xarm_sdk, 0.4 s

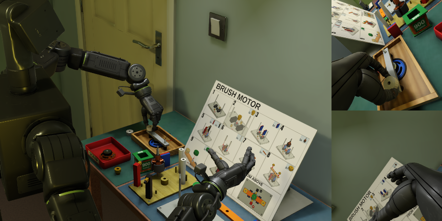R 505 -221 250, 43 89 16, 90 -43 1, 81, tips 13 -10 103, 18 89 104, 3 90 105, -11 90 102, -24 88 86. L 523 310 55, 0 2 -100, -31 95 2, 10, tips 14 -23 104, 15 -55 105, 6 -37 53, -8 -36 47, -18 -35 43. Base. Camera -98 -1059 884, 40 80 -45, 90 -45 0
right.set_servo_cartesian([505.0, -221.0, 249.6, 3.0, -80.6, -118.5])
right.set_gripper_position(850)
right.move_thumb(12.5, -10.4, 103.3)
right.move_index(17.8, 89.0, 104.3)
right.move_middle(3.3, 89.6, 105.3)
right.move_ring(-10.6, 89.9, 102.2)
right.move_little(-23.6, 87.9, 85.8)
left.set_servo_cartesian([523.1, 309.6, 54.7, 178.6, 0.4, -161.9])
left.set_gripper_position(109)
left.move_thumb(14.2, -23.3, 103.8)
left.move_index(15.2, -55.1, 105.4)
left.move_middle(5.7, -37.2, 52.8)
left.move_ring(-8.2, -35.7, 47.0)
left.move_little(-18.3, -34.8, 42.5)
base.move(0.0, 0.0, 0.0)

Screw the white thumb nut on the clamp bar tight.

right.set_servo_cartesian([505.6, -220.3, 249.5, 2.9, -80.7, -118.5])
left.set_servo_cartesian([523.2, 308.4, 53.9, 179.6, -0.2, -184.3])
left.set_gripper_position(0)
left.move_thumb(14.5, -39.1, 98.7)
left.move_index(16.4, -35.6, 98.4)
left.move_middle(5.7, -36.7, 53.4)
left.move_ring(-8.3, -35.5, 47.4)
left.move_little(-17.8, -34.1, 43.1)
base.move(0.0, 0.1, 0.0)
